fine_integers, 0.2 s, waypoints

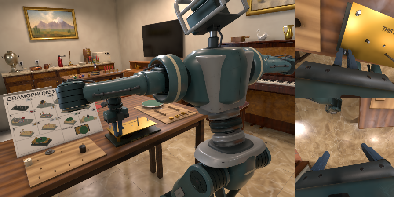R 268 -371 974, -1 0 -100, 94 34 -1, 101. L 279 351 862, 0 0 -100, 18 -98 0, 14. Base. Camera -542 581 1272, 86 -42 -28, -46 -89 -6
26796,-37074,97442,-17936,-25690,85,10103,27882,35147,86204,-31276,-2779,-60,1437,0,0,0

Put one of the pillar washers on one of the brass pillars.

27051,-36851,97339,-17485,-26000,88,10103,27867,35159,86180,-31277,-2781,-62,1153,-9,23,1
